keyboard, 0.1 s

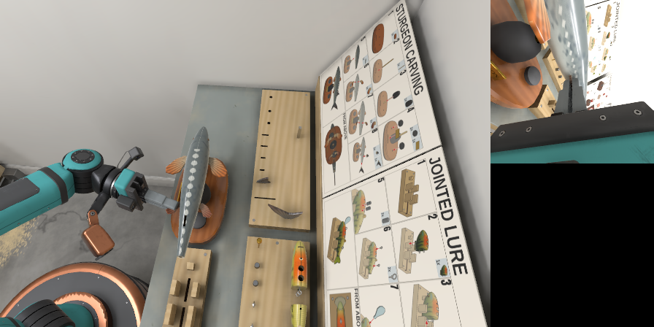R -184 656 267, 93 14 -34, 15 -99 0, 3. Base. Camera 1645, -2 87 50, 100 3 0

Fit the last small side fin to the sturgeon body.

> d2 r1 s1 q1 x3
